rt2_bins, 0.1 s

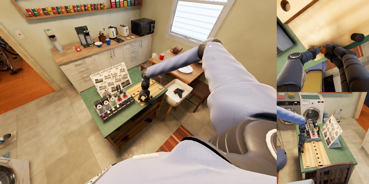R 705 -255 874, 0 0 -100, -16 -99 0, 12, tips 0 -19 177, 15 16 178, -15 16 178. Base. Head -17 49. Camera 148 -14 1718, 62 -20 -76, -29 -96 1

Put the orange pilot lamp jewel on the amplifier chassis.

0 128 128 132 128 128 128 255 128 128 128 128 128 128 128 128 128 128 128 128 128 128
